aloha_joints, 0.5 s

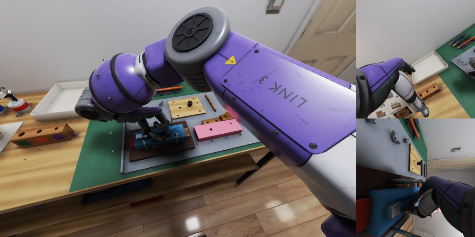R joints 129 -11 -124 72 103 -115 110, 433 -31 61, -56 -44 -70, 62 -79 0, 7, tips 15 32 124, 15 63 125, 6 44 74, -10 40 65. L joints 141 76 -74 106 87 -92 30, 477 353 328, 0 0 -100, -100 0 0, 96, tips 15 12 123, 21 -106 124, 4 -106 125, -13 -107 122. Torso joints 389. Base. Head -14 48. Camera 176 -19 427, 65 -16 -74, -24 -97 0
[2.469, 1.320, -1.300, 1.859, 1.515, -1.606, 0.530, 1.00, 0.015, 0.012, 0.123, 0.021, -0.106, 0.124, 0.004, -0.106, 0.125, -0.013, -0.107, 0.122, 2.244, -0.197, -2.163, 1.248, 1.793, -2.010, 1.927, 0.07, 0.015, 0.032, 0.124, 0.015, 0.063, 0.125, 0.006, 0.044, 0.074, -0.010, 0.040, 0.065, 0.389, 0.000, 0.000, 0.000, -0.244, 0.837]

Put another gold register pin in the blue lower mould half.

[2.470, 1.320, -1.299, 1.859, 1.515, -1.607, 0.529, 1.00, 0.015, 0.012, 0.123, 0.021, -0.106, 0.124, 0.004, -0.106, 0.125, -0.013, -0.107, 0.122, 2.304, -0.199, -2.174, 1.271, 1.843, -2.005, 1.916, 0.12, 0.015, 0.029, 0.124, 0.015, 0.067, 0.126, 0.006, 0.044, 0.074, -0.010, 0.040, 0.065, 0.389, 0.000, 0.000, 0.000, -0.244, 0.837]
